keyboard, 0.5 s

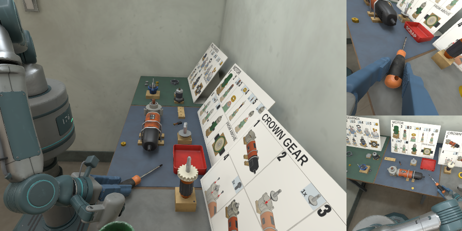R -117 490 436, 59 57 57, 74 -9 -67, 33. Base. Camera 513, 2 48 88, 100 -4 0

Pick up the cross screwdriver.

> r8 w1 x32
